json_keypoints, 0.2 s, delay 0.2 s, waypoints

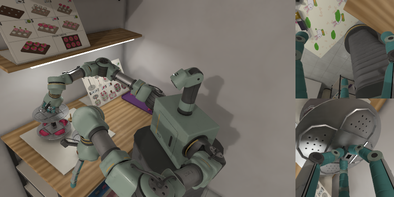R 569 -472 1018, 21 -37 -90, 42 -80 43, 15, tips 0 -10 146, 17 6 148, -17 7 148. L 450 49 1105, 0 0 -100, 0 -100 0, 142, tips 0 82 147, 71 -41 147, -71 -41 147. Base. Camera 522 495 1721, -43 -72 -55, -89 43 13
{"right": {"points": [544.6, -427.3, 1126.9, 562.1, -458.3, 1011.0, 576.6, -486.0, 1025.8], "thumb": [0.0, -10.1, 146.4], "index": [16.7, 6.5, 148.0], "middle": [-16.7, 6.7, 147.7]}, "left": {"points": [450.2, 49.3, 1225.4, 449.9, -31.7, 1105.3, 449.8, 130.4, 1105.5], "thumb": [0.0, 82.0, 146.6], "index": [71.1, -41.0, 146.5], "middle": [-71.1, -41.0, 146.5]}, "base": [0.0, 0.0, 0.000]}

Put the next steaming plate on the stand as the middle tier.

{"right": {"points": [545.1, -427.2, 1072.7, 564.3, -464.0, 959.6, 572.9, -480.3, 968.3], "thumb": [0.0, -10.0, 147.0], "index": [5.6, 4.3, 143.8], "middle": [-6.4, 4.0, 143.7]}, "left": {"points": [450.2, 49.9, 1225.4, 449.8, -31.0, 1105.3, 449.8, 131.1, 1105.4]}}
